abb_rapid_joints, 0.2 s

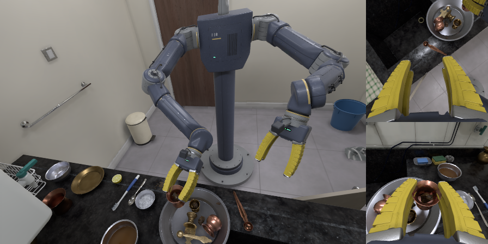R joints 83 20 -116 69 40 -80 -43, 881 -248 136, 83 -41 -37, -45 -89 -1, 47. L joints 77 22 -68 67 -130 80 -24, 822 87 219, 39 -36 -84, -68 -73 0, 71. Camera 1202 -92 717, -78 -17 -61, -10 98 -16
T_ROB_R: MoveAbsJ [83.0,19.5,-116.3,68.7,40.3,-80.3,-42.8], vmax, fine, tool0;
T_ROB_R: g_MoveTo 47.0;
T_ROB_L: MoveAbsJ [76.7,21.9,-68.2,67.4,-130.2,80.2,-24.4], vmax, fine, tool0;
T_ROB_L: g_MoveTo 71.0;

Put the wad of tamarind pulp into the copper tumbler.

T_ROB_R: MoveAbsJ [81.3,14.5,-113.3,58.9,47.5,-86.2,-42.8], vmax, fine, tool0;
T_ROB_R: g_MoveTo 41.9;
T_ROB_L: MoveAbsJ [76.7,21.9,-68.3,67.4,-130.2,80.2,-24.3], vmax, fine, tool0;
T_ROB_L: g_MoveTo 70.2;
